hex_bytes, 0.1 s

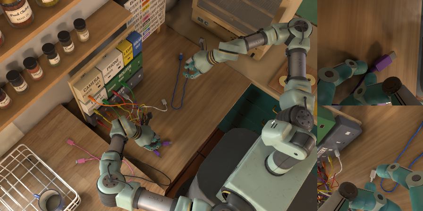R 144 1144 757, -62 77 16, 74 64 -19, 28, tips 0 29 102, 17 9 147, -16 9 147. L 35 1316 480, 64 77 3, 77 -64 4, 19, tips 0 -28 101, 11 -7 146, -10 -5 145. Base. Camera 1333, 2 89 45, 100 -2 0

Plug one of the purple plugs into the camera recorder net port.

800800800800800800CCC8008008008008008008008008008088117DD800800800DA1800802815800800800800800800800800800
